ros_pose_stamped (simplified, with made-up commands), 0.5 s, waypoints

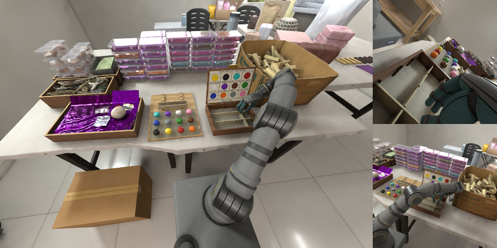R 428 -208 60, -2 13 -99, 5 99 13, 12, tips 12 27 104, 20 52 105, 5 52 105. Base. Camera 15 147 525, 62 -9 -78, -14 -99 0
pose: {position: {x: 0.4281, y: -0.2082, z: 0.0602}, orientation: {x: -0.022, y: -0.998, z: -0.065, w: 0.014}}
gripper: {position: 0.0121}
thumb: {thumb_x: 0.0125, thumb_y: 0.0270, thumb_z: 0.1041}
index: {index_x: 0.0202, index_y: 0.0517, index_z: 0.1052}
middle: {middle_x: 0.0052, middle_y: 0.0517, middle_z: 0.1050}
base: {forward: 0.0000, left: 0.0000, turn_left: 0.000}

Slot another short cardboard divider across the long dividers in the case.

pose: {position: {x: 0.4710, y: -0.0550, z: 0.0860}, orientation: {x: -0.336, y: -0.940, z: -0.060, w: -0.009}}
gripper: {position: 0.0111}
thumb: {thumb_x: 0.0125, thumb_y: 0.0272, thumb_z: 0.1048}
index: {index_x: 0.0202, index_y: 0.0509, index_z: 0.1051}
middle: {middle_x: 0.0051, middle_y: 0.0510, middle_z: 0.1051}
